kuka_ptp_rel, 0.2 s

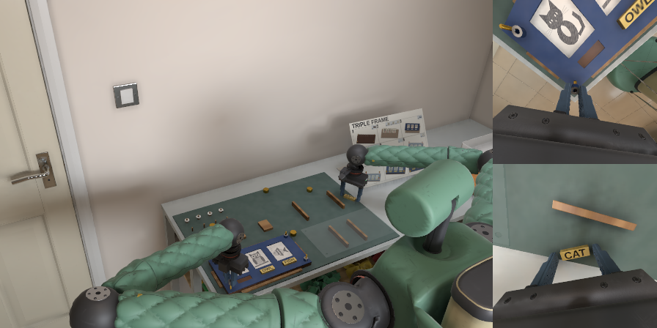R joints 89 61 -99 104 -93 81 106, 756 -389 23, 0 0 -100, 89 46 0, 65. L joints 112 70 -122 138 86 -77 6, 515 310 62, 0 0 -100, -87 -49 0, 15. Torso joints 503. Base. Camera -443 774 1188, 74 -40 -53, -47 -88 1

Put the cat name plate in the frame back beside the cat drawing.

R: PTP_REL {A1 0.01, A2 -0.05, A3 0.04, A4 -0.02, A5 0.13, A6 0.13, A7 0.01}
R: GRIP(45.4)
L: GRIP(9.3)
